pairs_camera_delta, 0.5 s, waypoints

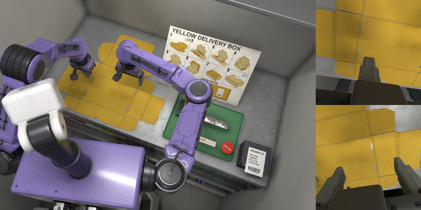R -126 -121 1207, -3 42 90, 93 34 -13, 94. L -324 -143 1211, -1 37 93, 93 35 -13, 0. Base. Camera 1186, 3 -42 -91

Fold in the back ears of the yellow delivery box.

R: position x=-3 y=-8 z=+112 rotation rx=-0.2 ry=+0.0 rz=-0.1 grip=-91 | L: position x=-43 y=-49 z=+76 rotation rx=+2.6 ry=+1.0 rz=-0.9 | base forward=+0 left=+0 turn_left=+0.0
